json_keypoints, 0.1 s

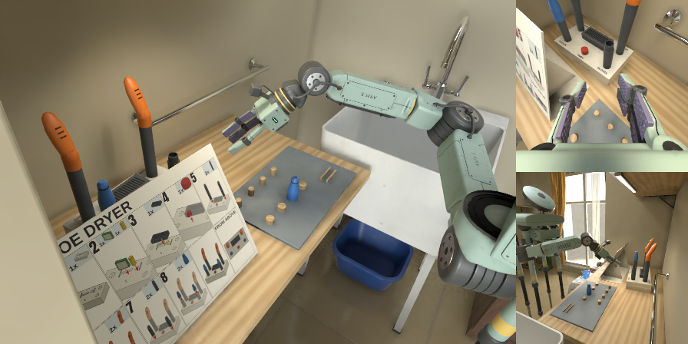R 801 32 1018, 47 58 -67, 78 -63 1, 52. Base. Camera 269 591 1514, 50 -62 -61, -75 -66 6
{"arm": {"points": [744.8, -37.1, 1098.7, 772.9, 54.6, 1018.0, 829.3, 9.2, 1018.5]}, "base": [0.0, 0.0, 0.000]}

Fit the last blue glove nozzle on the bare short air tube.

{"arm": {"points": [709.5, -78.4, 1076.6, 746.1, 11.4, 997.1, 798.3, -38.8, 997.5]}, "base": [0.1, -0.1, 0.000]}
